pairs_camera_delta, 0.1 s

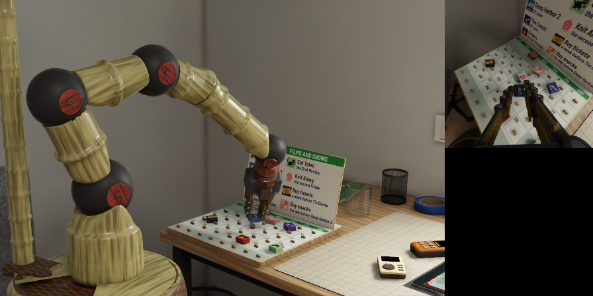R 92 175 2051, -9 61 79, 99 -5 15, 25. Base. Camera 785, -1 -97 -26

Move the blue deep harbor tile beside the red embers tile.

position x=-8 y=+0 z=+3 rotation rx=+0.5 ry=-9.2 rz=-2.1 grip=-9 | base forward=+0 left=+0 turn_left=+0.0
